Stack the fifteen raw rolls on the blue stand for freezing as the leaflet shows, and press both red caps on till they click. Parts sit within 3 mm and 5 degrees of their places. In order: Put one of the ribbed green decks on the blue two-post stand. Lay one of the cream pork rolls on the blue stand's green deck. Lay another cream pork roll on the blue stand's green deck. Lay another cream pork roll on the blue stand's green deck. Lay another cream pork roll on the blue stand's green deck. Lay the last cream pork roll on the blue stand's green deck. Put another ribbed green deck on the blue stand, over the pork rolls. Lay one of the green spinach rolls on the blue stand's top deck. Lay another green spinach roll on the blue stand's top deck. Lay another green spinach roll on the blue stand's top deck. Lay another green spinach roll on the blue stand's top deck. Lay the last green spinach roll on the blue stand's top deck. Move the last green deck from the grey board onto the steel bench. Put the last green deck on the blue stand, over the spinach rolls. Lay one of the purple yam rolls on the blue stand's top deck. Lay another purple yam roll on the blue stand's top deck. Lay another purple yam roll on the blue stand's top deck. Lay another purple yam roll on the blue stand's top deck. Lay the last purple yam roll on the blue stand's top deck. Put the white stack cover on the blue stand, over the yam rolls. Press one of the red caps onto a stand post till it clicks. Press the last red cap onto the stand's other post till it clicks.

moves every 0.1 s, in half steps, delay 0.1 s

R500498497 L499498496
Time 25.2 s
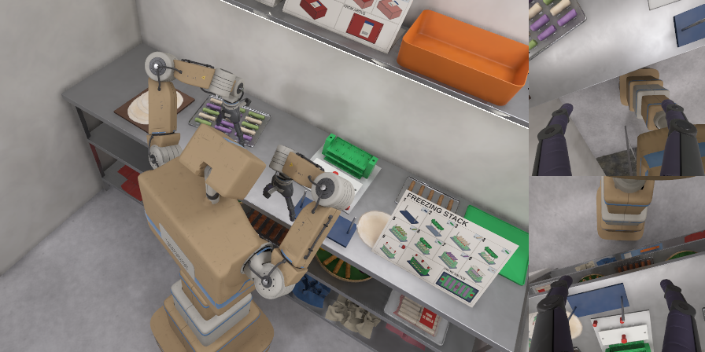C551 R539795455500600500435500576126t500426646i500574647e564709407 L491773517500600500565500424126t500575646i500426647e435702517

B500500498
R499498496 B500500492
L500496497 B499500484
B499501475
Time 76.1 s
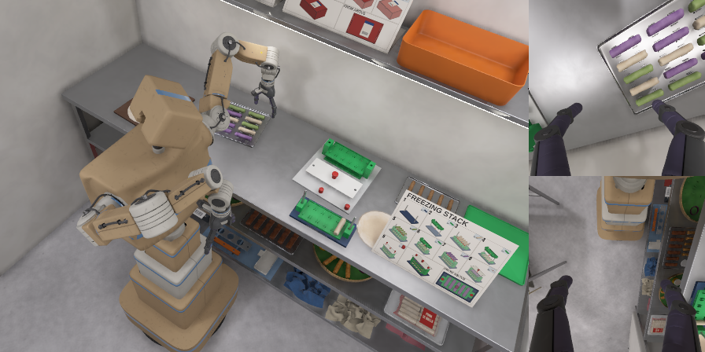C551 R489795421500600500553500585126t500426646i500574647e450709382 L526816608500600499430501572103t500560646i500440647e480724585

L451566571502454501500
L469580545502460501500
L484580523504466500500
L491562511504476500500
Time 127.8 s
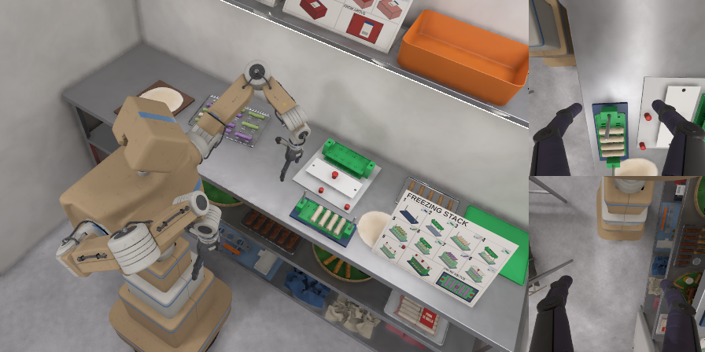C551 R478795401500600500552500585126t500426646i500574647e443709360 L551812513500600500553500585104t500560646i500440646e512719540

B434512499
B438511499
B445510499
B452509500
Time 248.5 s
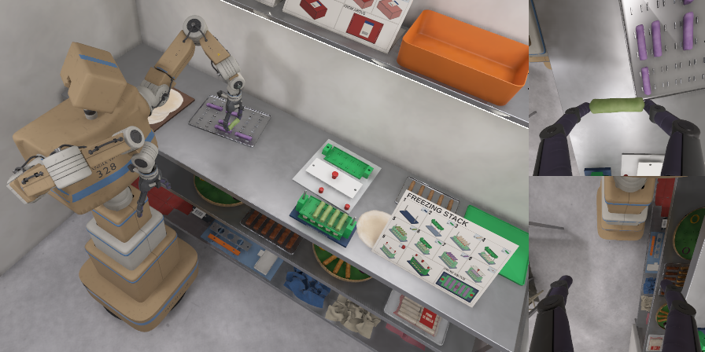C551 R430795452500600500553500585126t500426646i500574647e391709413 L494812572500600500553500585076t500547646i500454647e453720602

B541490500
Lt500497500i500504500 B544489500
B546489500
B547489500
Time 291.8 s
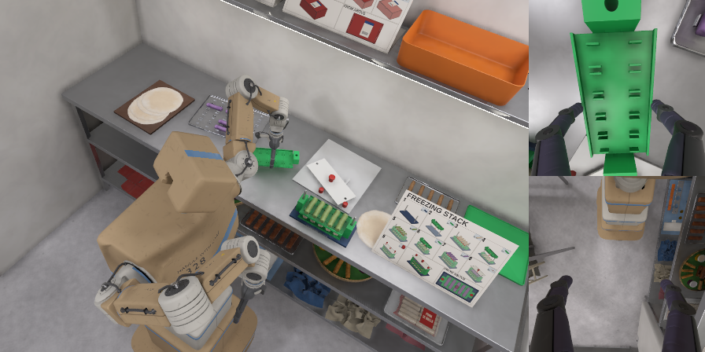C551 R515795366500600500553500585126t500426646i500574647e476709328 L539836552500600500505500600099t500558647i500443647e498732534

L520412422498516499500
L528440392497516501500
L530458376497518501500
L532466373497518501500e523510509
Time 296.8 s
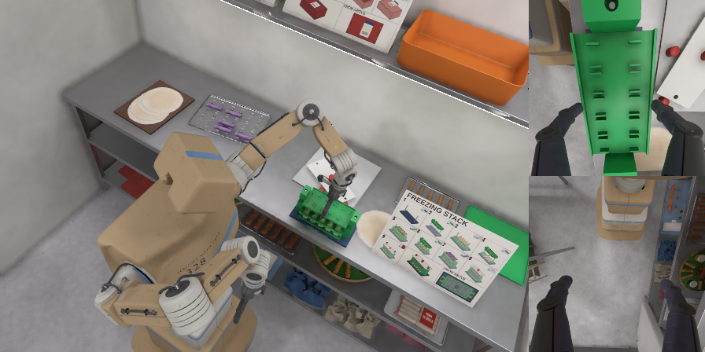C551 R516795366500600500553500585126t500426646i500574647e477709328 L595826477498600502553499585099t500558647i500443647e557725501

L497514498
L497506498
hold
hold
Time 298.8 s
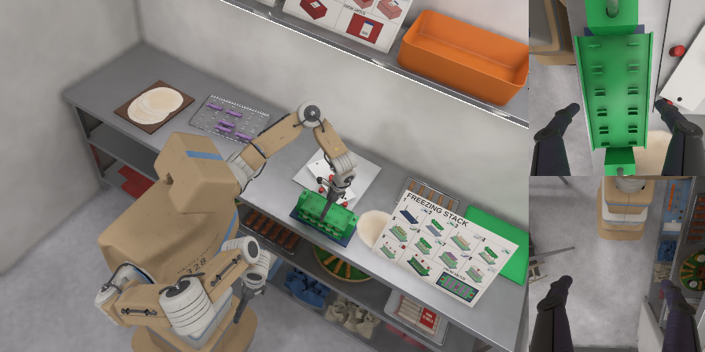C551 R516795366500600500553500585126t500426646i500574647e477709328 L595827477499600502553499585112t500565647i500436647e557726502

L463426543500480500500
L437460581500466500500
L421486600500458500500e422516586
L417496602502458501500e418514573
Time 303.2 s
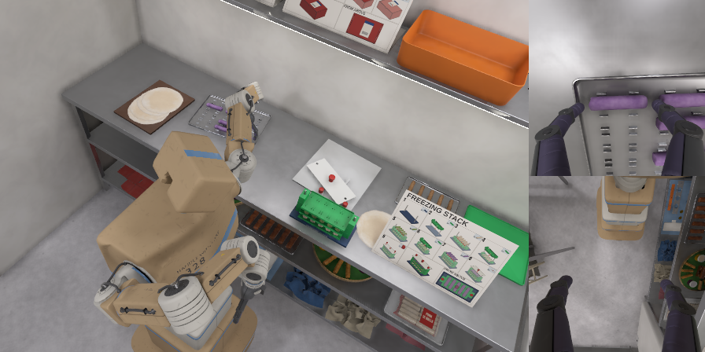C551 R515795366500600500553500585126t500426646i500574647e477709328 L505849593500600500407501537098t500559647i500444647e498755540

Lt500493500i500511500
Lt500499500i500499500
hold
Li500501500
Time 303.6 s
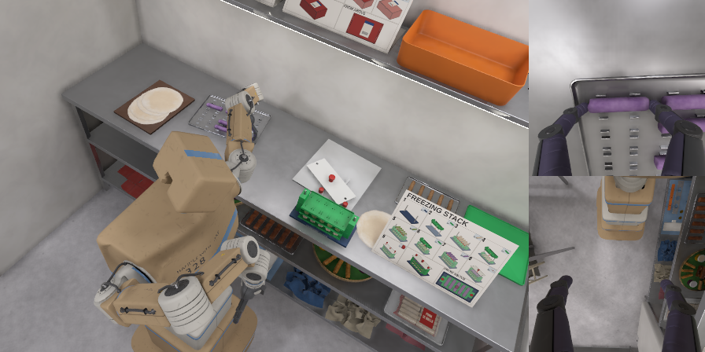C551 R515795366500600500553500585126t500426646i500574647e477709328 L505850593500600500407500537089t500555646i500449647e498756540

Lt500497500i500510499
Lt500495500i500513499
Lt500494500i500503500
Lt500496500i500502500
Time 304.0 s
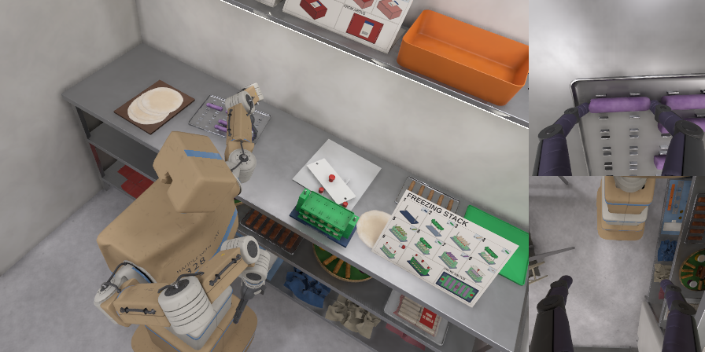C551 R515795366500600500553500585126t500426646i500574647e477709328 L505850593500600500407500537084t500555646i500454646e498756540

Lt500493500i500507500
L498492496i500509500
L498474496t500493500i500511500
L500452496500504500500
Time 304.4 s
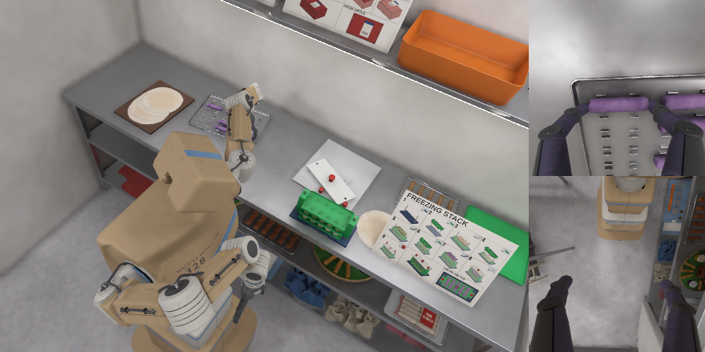C551 R515795366500600500553500585126t500426646i500574647e477709328 L505849593500600500407500537082t500552646i500453647e498756540

L511428481500514500500t500493500
L529414459500528500500
L551430432498534499500
L570452411498538499500
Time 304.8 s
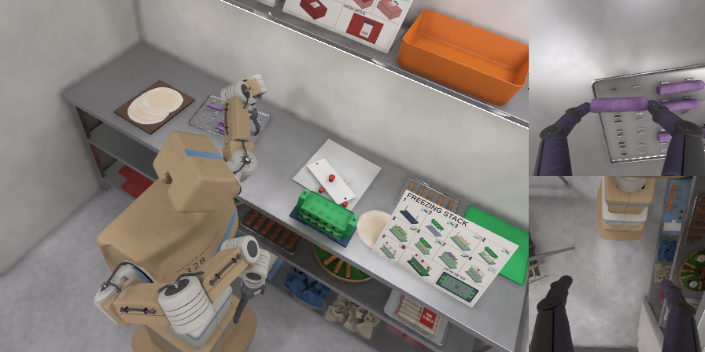C551 R515795366500600500553500585126t500426646i500574647e477709328 L510834588500600501413499549079t500551646i500455647e494743538

L581466401498538499500
L582470399498538499500
L579472400498538499500
L579472400498538499500t500493500i500509499
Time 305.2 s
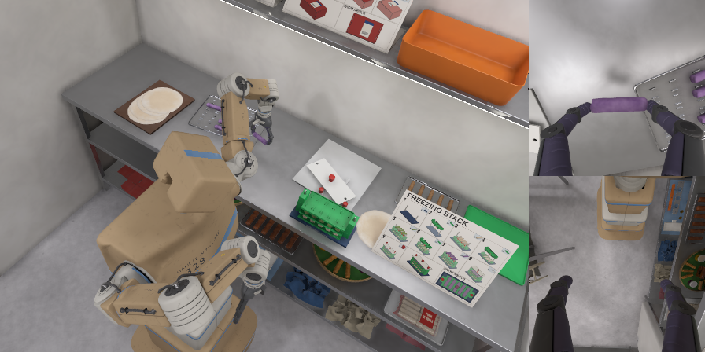C551 R515795366500600500553500585126t500426646i500574647e477709328 L527827568500600501430499571077t500550646i500456647e491731533

L579474400498538499500
L579474400496536500500t500494500i500508499
L579472400496538500500t500496500i500505499
L578472402498538499500i500504500
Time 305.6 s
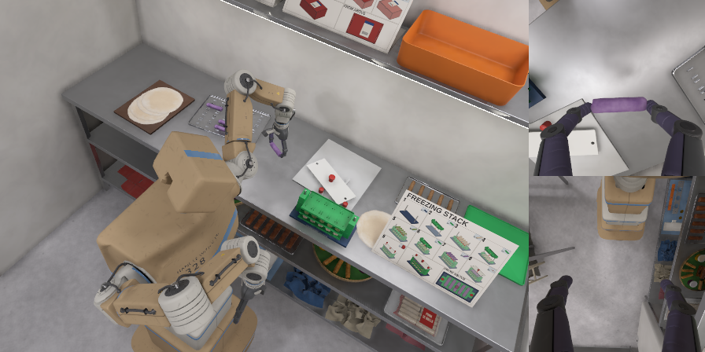C551 R515795366500600500553500585126t500426646i500574647e477709328 L544822547500600501452499588076t500549646i500457647e497725531

L579474400498538499500t500497500i500502500e561500498
L578474402498536499500t500498500
L577472404498536499500t500499500i500502500
L578472402498538499500i500501500
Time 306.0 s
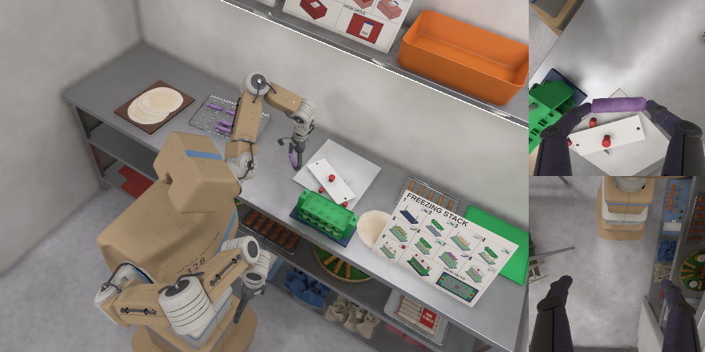C551 R515795366500600500553500585126t500426646i500574647e477709328 L562817526500600501478499598076t500549646i500456647e510724530

L581476401498538499500e591504474
L580480403498536499500e596496459
L578488402498536499500e596496450
L579492400498538499500e595498440
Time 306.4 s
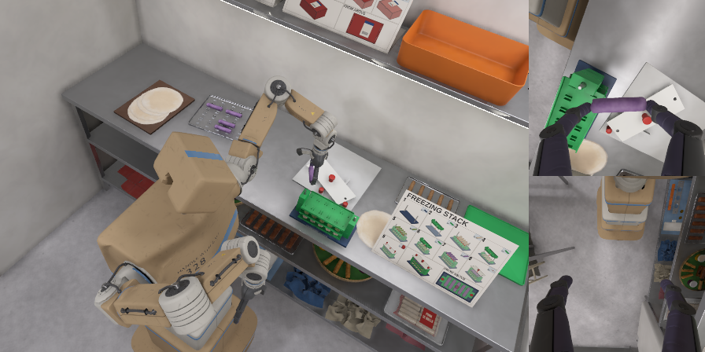C551 R516795366500600500553500585126t500426646i500574647e476709328 L579812505499600501506499600077t500549646i500456647e529723524

L582496399498538499500e591492423
L582496399497538498500e584490412
L581496401498538496500t500499500e574492404
L580498403498536496500
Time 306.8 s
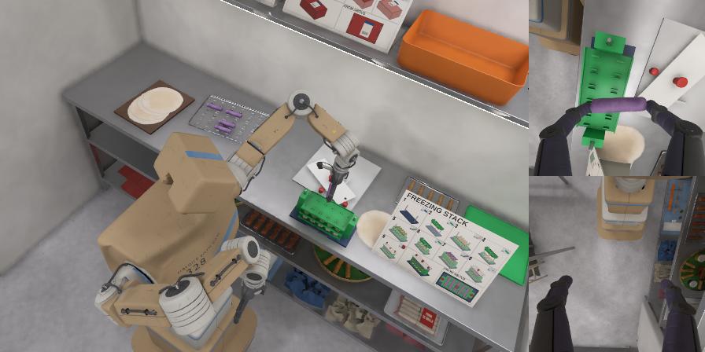C551 R516795366500600500553500585126t500426646i500574647e476709328 L597813484499600501533500594078t500549646i500455647e549721508

L567514416498532496500
L551528437499526497500
L527534465
L510532487498506496500i500501500
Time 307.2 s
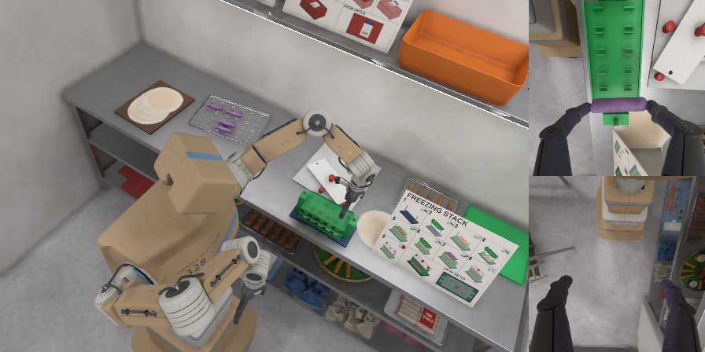C551 R516795366500600500553500585126t500426646i500574647e476709328 L610818468498600501552500586078t500550646i500455647e561723489

L500520500
L497510501499500497500
L498502499i500504500
Lt500497501i500506500
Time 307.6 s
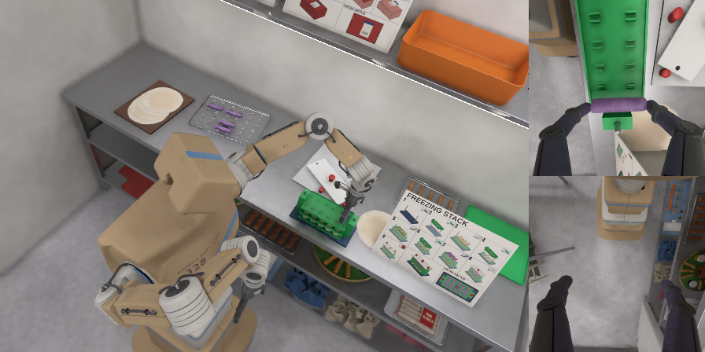C551 R515795366500600500553500585126t500426646i500574647e476709328 L610822468500600500553500585078t500550646i500455647e563726488

L497496501i500507500
Li500505500
Li500504500
L496496500t500497500i500503500
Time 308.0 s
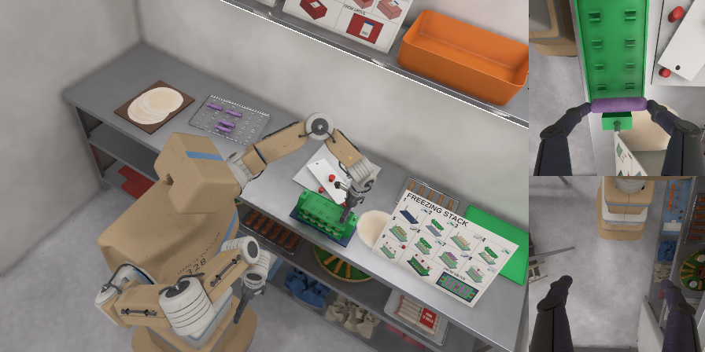C551 R515795366500600500553500585126t500426646i500574647e476709328 L611823468500600500552500585077t500550646i500456647e563726488

L495504497t500498500i500502500
L495520497
L495528497
L497526498
L496516500i500503500
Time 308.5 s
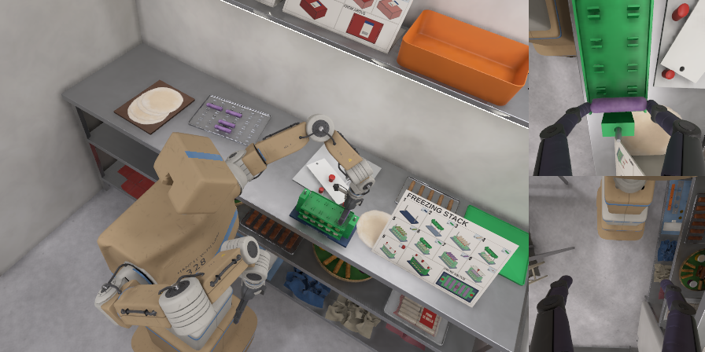C551 R515795366500600500553500585126t500426646i500574647e476709328 L610827467500600500552500585078t500550646i500456647e564728488

hold
hold
hold
hold
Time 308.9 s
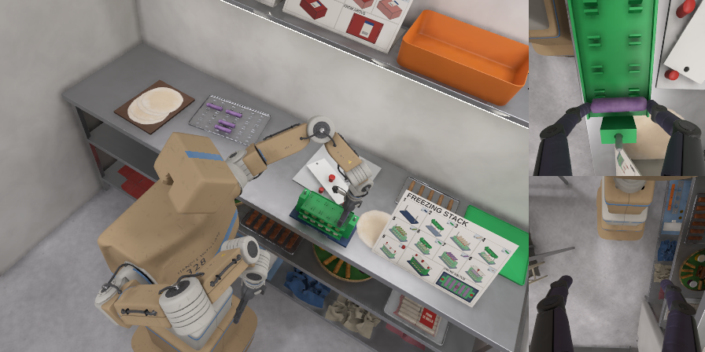C551 R515795366500600500553500585126t500426646i500574647e476709328 L610829468500600500552500585078t500550646i500456647e565729488

Li500502500
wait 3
Lt500499500i500501500
L496494500t500501500i500501500
Lt500502500i500498500
L497494501t500504500i500495500
L497494501t500510500i500487500
L496490500t500511499i500482499
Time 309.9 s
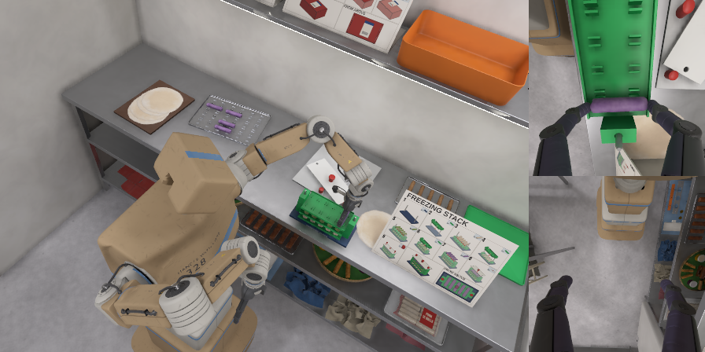C551 R515795366500600500553500585126t500426646i500574647e476709328 L610829468500600500552500585081t500552646i500454647e565729488

L496474500t500506500i500488500
L497456498t500501500i500495500
L497438498t500499500
L497430498i500501500
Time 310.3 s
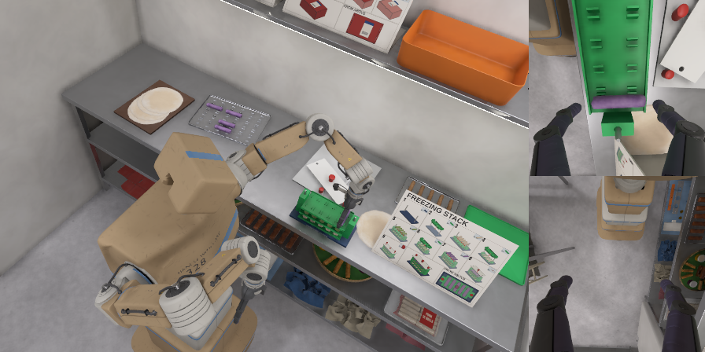C551 R516795366500600500553500585126t500426646i500574647e476709328 L610824468500600500552500585106t500561646i500439647e563727488

L496438500
L497456501
L497478501
L497490501
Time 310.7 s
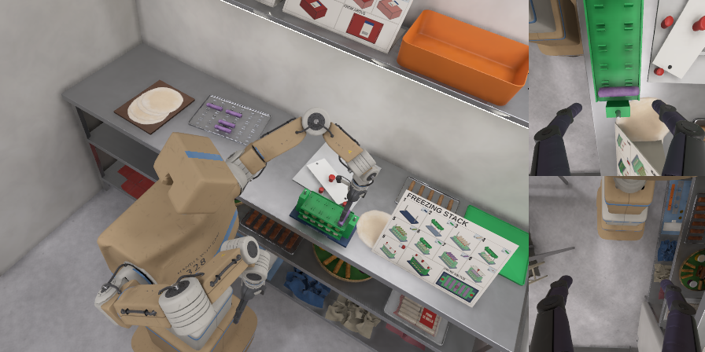C551 R515795366500600500553500585126t500426646i500574647e476709328 L610812468500600500552500585104t500560646i500440647e560721488

hold
hold
L496510500
L496524500
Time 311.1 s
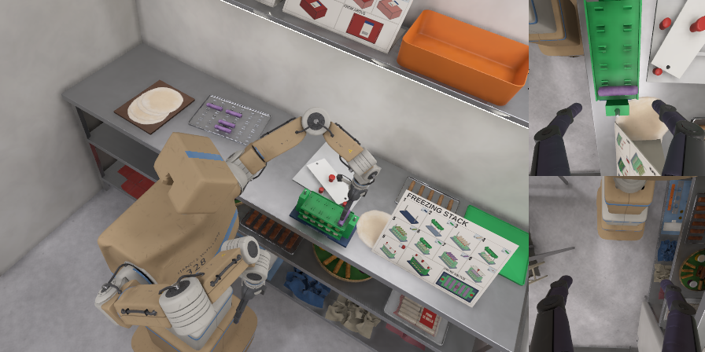C551 R515795366500600500553500585126t500426646i500574647e476709328 L610812468500600500552500585104t500560646i500440647e560720488

L496526500
L496522500
L497514498
L498508499
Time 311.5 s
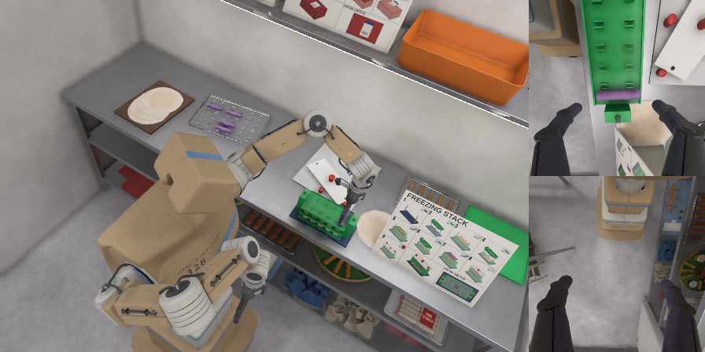C551 R516795366500600500553500585126t500426646i500574647e476709328 L610818468500600500552500585104t500560646i500440647e561723488

L497504501
hold
L496498500
hold
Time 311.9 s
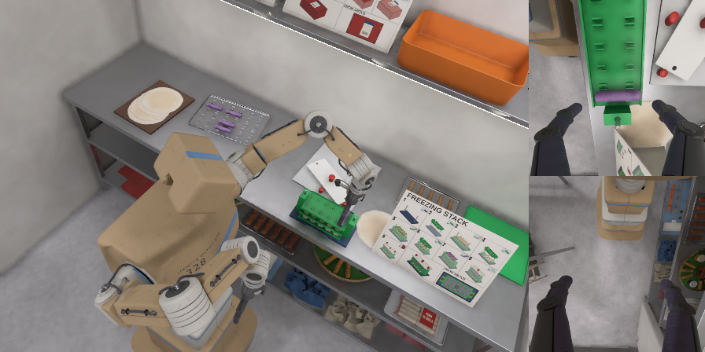C551 R515795366500600500553500585126t500426646i500574647e476709328 L610819468500600500552500585104t500560646i500440647e562724488

hold
L497510501t500498500i500503500
L498526503t500495501i500509501
L498534503t500499500i500502500
L499532502t500495501i500507501
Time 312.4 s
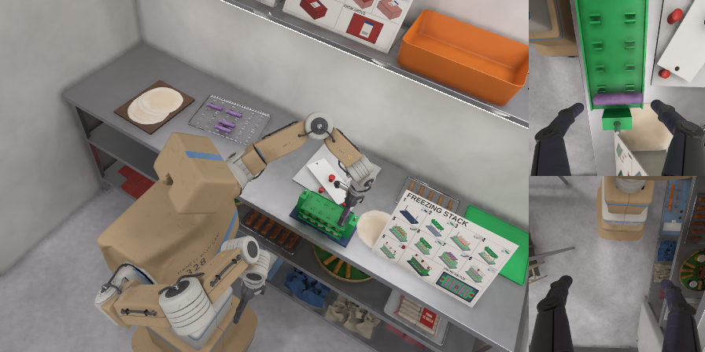C551 R515795366500600500553500585126t500426646i500574647e476709328 L610823468500600500552500585096t500557646i500445647e563726488

L497526501t500501500i500501500
L497518501t500497500i500507500
L496508500t500502499i500496499
hold
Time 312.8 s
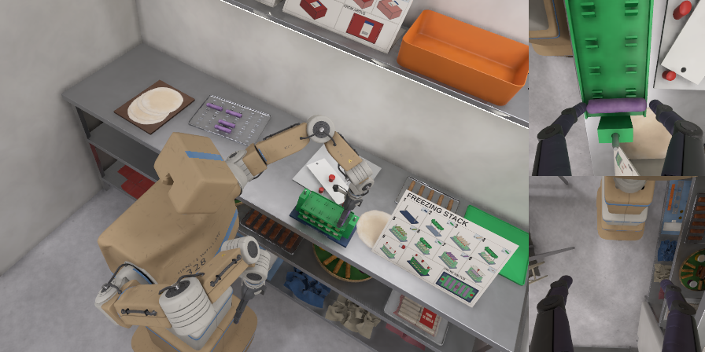C551 R515795366500600500553500585126t500426646i500574647e476709328 L610829469500600500552500585091t500556647i500448647e565729488

Li500494499
hold
Lt500493500i500505500
Lt500492500i500511500
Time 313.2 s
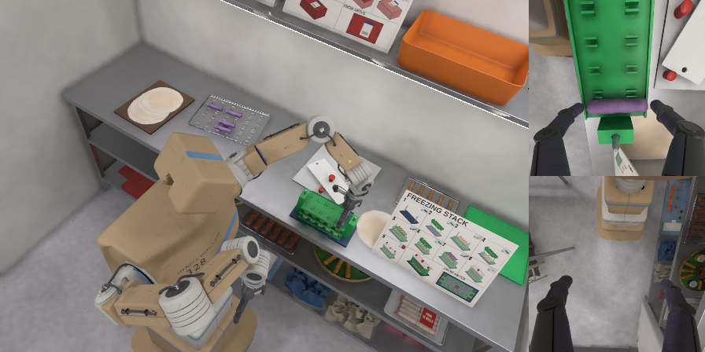C551 R515795366500600500553500585126t500426646i500574647e476709328 L610829469500600500552500585098t500558646i500443646e565729488

Li500506500
Lt500498500i500501500
Lt500502500i500503500
Lt500498501i500509501
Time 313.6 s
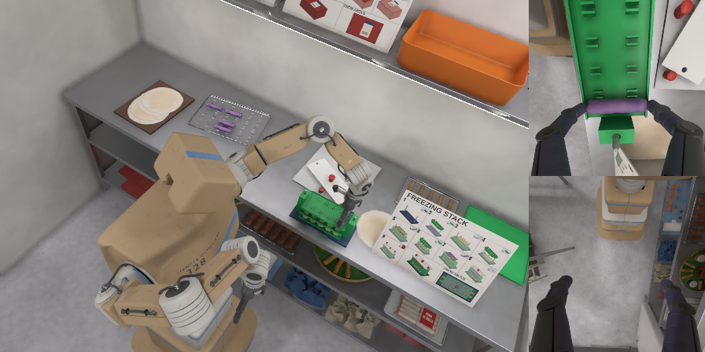C551 R515795366500600500553500585126t500426646i500574647e476709328 L610829468500600500552500585086t500551646i500449646e565729488

L496494500i500510501
L497478498t500494500i500511500
L497460498t500493500
L495454497
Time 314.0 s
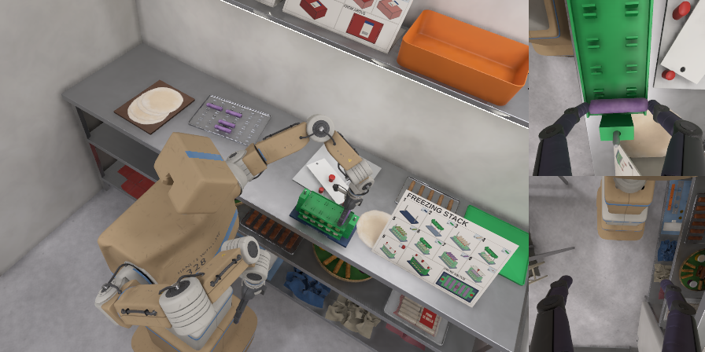C551 R516795366500600500553500585126t500426646i500574647e476709328 L611826468500600500552500585083t500552646i500453647e564728488

L493462496t500493500
L495482497
L497500498
hold
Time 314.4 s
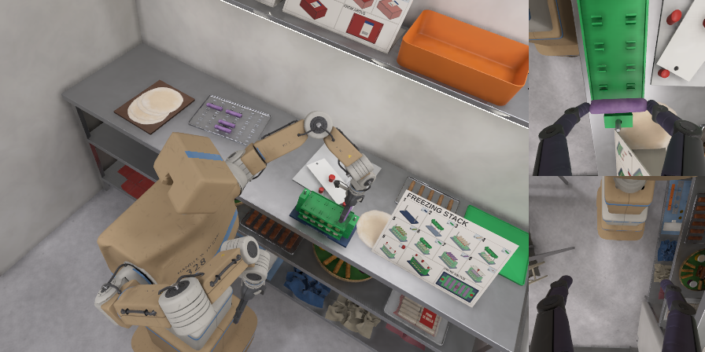C551 R515795366500600500553500585126t500426646i500574647e476709328 L610821468500600500552500585080t500550646i500454647e562725488

Lt500493500i500509500
hold
hold
L496514500
L494532499
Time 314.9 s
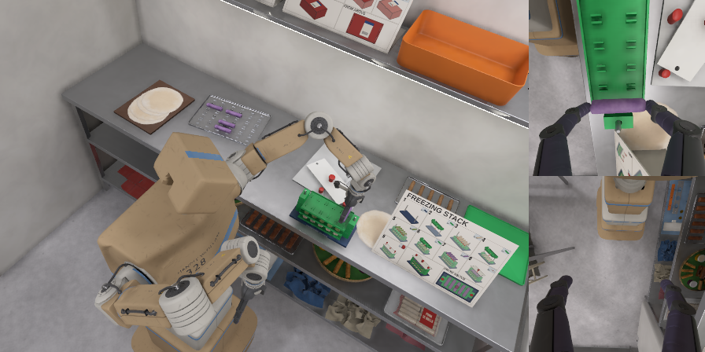C551 R515795366500600500553500585126t500426646i500574647e476709328 L610822468500600500552500585077t500549646i500455647e563725488

L494534499
L497524498
L496512500
L496502500498500499500t500497500i500506499
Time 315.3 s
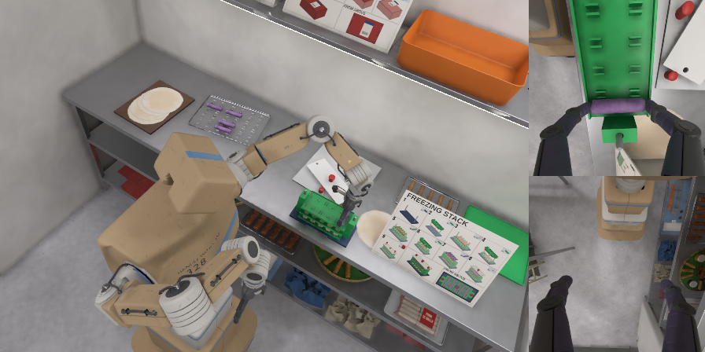C551 R516795366500600500553500585126t500426646i500574647e476709328 L610829468500600500552500585076t500548646i500456647e565729488

Li500505500
Lt500498500i500503500
Lt500499500i500502500
L497496501i500501500
Lt500501500i500499500
L498494499t500503500i500497500
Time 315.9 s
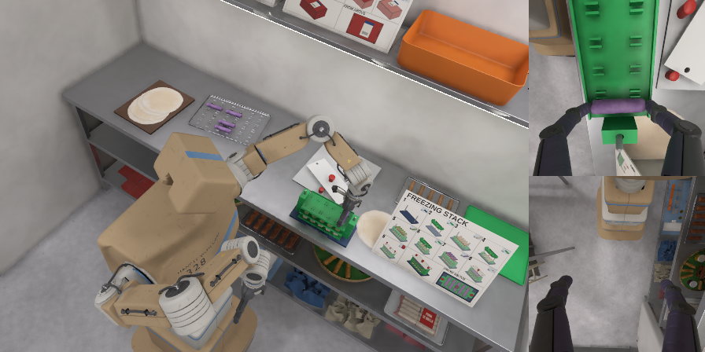C551 R515795366500600500553500585126t500426646i500574647e476709328 L610829468500600499552501585077t500549646i500455646e565729489

Lt500505500i500495500
L497492498t500514500i500484500
L496490500t500510500i500487500
L496476500t500506500
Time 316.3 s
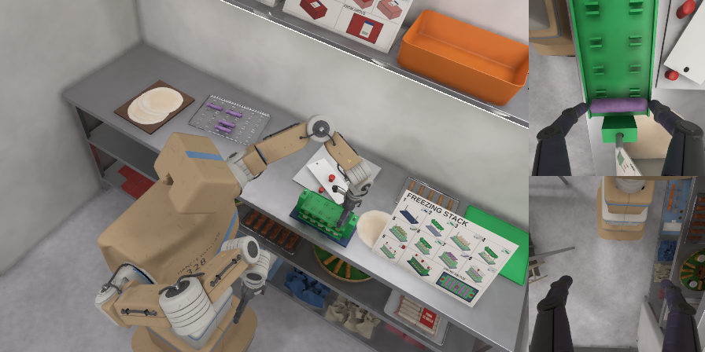C551 R515795366500600500553500585126t500426646i500574647e476709328 L610828468500600499552500585096t500558646i500446647e565729489

L496458500
L496438500
L496428500
L496438500
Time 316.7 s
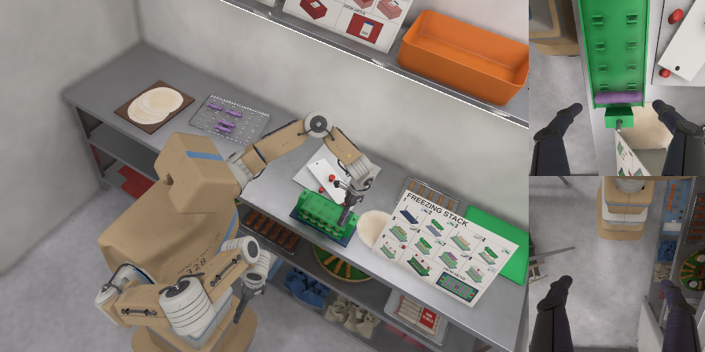C551 R515795366500600500553500585126t500426646i500574647e476709328 L610819468500600499552500585104t500561646i500440647e562725489

L497458498502500501500
L498476499
hold
hold
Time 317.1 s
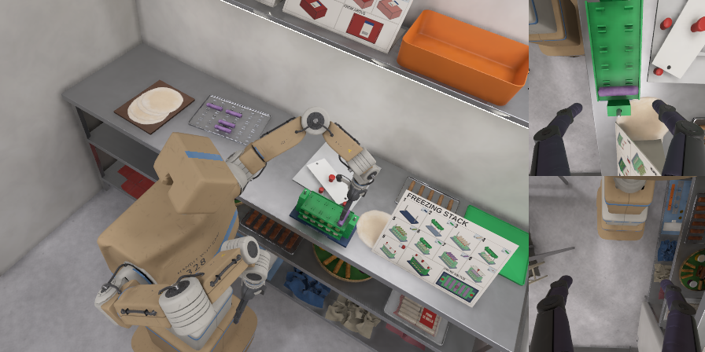C551 R515795366500600500553500585126t500426646i500574647e476709328 L610811468500600500553500585104t500561646i500440647e560720488

hold
hold
hold
B495500500
B487502500
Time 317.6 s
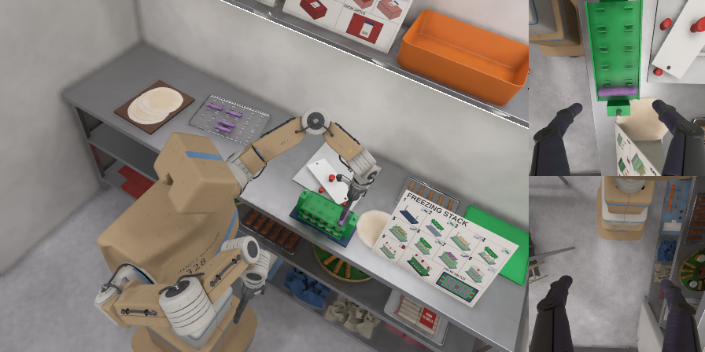C551 R515795366500600500553500585126t500426646i500574647e476709328 L610812468500600500552500585104t500561646i500440647e560720488

B477503500
B468504500
B459505499
B450506499
